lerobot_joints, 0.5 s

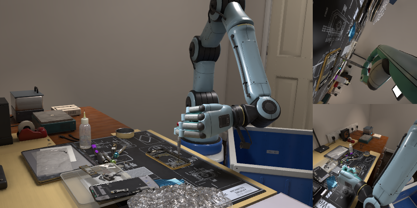R joints -115 0 41 104 94 -86 -119, 297 499 115, 96 -23 -16, 24 97 4, 0, tips 22 45 127, 23 64 129, 8 53 75, -12 51 67, -26 49 61. Camera 180 1314 361, 21 -96 -21, -98 -21 2
{"j1.pos": -114.9, "j2.pos": -0.4, "j3.pos": 40.6, "j4.pos": 104.0, "j5.pos": 94.3, "j6.pos": -85.9, "j7.pos": -118.6, "grip.pos": 0, "thumb_x.pos": 21.5, "thumb_y.pos": 45.2, "thumb_z.pos": 127.2, "index_x.pos": 22.6, "index_y.pos": 64.1, "index_z.pos": 129.4, "middle_x.pos": 7.8, "middle_y.pos": 53.2, "middle_z.pos": 74.7, "ring_x.pos": -11.7, "ring_y.pos": 51.5, "ring_z.pos": 66.6, "little_x.pos": -25.9, "little_y.pos": 49.4, "little_z.pos": 60.6}

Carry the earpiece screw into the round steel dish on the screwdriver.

{"j1.pos": -114.9, "j2.pos": -0.4, "j3.pos": 40.6, "j4.pos": 104.0, "j5.pos": 94.3, "j6.pos": -85.9, "j7.pos": -118.6, "grip.pos": 0, "thumb_x.pos": 23.3, "thumb_y.pos": 59.2, "thumb_z.pos": 120.3, "index_x.pos": 25.2, "index_y.pos": 49.2, "index_z.pos": 119.5, "middle_x.pos": 7.8, "middle_y.pos": 52.7, "middle_z.pos": 75.1, "ring_x.pos": -11.8, "ring_y.pos": 51.7, "ring_z.pos": 66.2, "little_x.pos": -25.0, "little_y.pos": 48.5, "little_z.pos": 61.0}
